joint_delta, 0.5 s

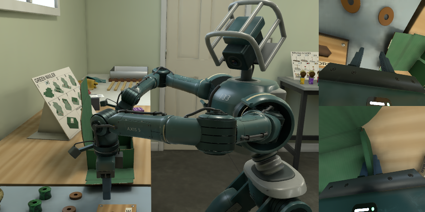R joints 101 44 -104 109 70 -71 69, 528 -172 23, 46 0 -89, 1 -100 1, 9. L joints 105 49 -107 89 106 -81 38, 509 253 29, 0 -12 -99, 0 -99 12, 46. Torso joints 271. Base. Camera 462 1113 481, -11 -97 -23, -99 11 2

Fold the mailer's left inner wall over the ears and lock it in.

R490497494502482511514491 L493494495500489506509521
